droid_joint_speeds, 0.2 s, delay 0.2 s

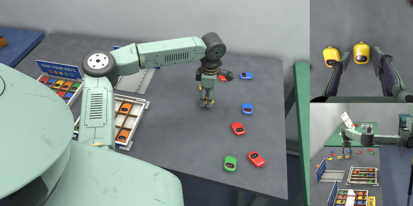R joints -30 100 94 91 80 86 26, 760 -150 28, 0 0 -100, -100 -6 0, 52. Torso joints 617. Base. Camera 117 -201 736, 60 26 -75, 30 -95 -9

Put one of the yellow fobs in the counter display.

[0.00, -0.01, 0.01, 0.00, 0.01, -0.01, 0.00, 0.71, 0.000, 0.000, 0.000, 0.00]
